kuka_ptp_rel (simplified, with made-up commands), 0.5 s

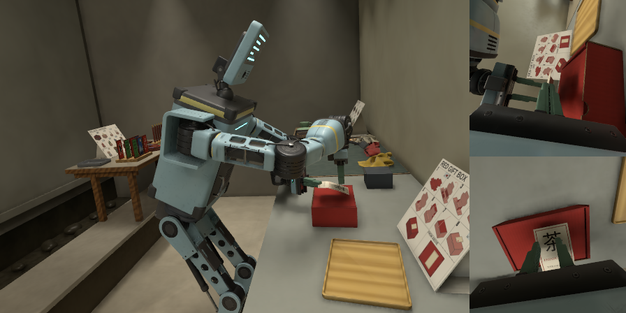R joints 100 8 -71 78 72 -103 64, 533 -6 147, 0 0 -100, 4 -100 0, 30. L joints 78 33 -102 124 -47 -64 -172, 448 -11 130, 83 -55 -1, -1 0 -100, 0. Torso joints 421. Base. Camera 535 -1249 546, -31 93 -22, 95 29 -11

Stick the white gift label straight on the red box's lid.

R: PTP_REL {A1 -0.09, A2 0.15, A3 0.02, A4 0.05, A5 0.01, A6 0.07, A7 -0.09}
L: PTP_REL {A1 -0.06, A2 -0.64, A3 -0.02, A4 -0.37, A5 0.17, A6 -0.25, A7 -0.21}
L: GRIP(4.2)
